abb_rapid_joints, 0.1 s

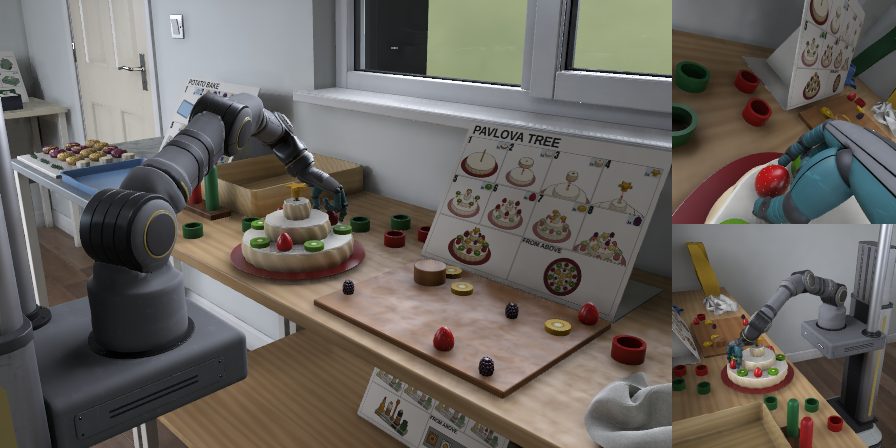R joints -23 60 20 51 -57 79 122, 601 205 71, 16 6 -99, 34 -94 0, 24, tips 13 14 105, 13 65 105, 5 37 61. Torso joints 468. Base. Camera -300 -832 515, 63 71 -32, 75 -67 -1
MoveAbsJ [-22.8,60.0,19.8,50.9,-56.6,79.0,122.3], vmax, fine, tool0;
g_MoveTo 23.9;
Set_thumb [12.8,14.2,104.9];
Set_index [13.0,64.9,105.3];
Set_middle [5.5,36.5,61.4];
Set_torso [467.9];
Set_base [0.0,0.0,0.0];

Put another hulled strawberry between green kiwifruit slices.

MoveAbsJ [-22.6,59.4,20.2,50.8,-56.6,79.6,121.9], vmax, fine, tool0;
g_MoveTo 24.1;
Set_thumb [12.8,14.3,104.9];
Set_index [13.0,64.8,105.3];
Set_middle [5.5,36.7,61.6];
Set_base [0.2,0.0,0.0];
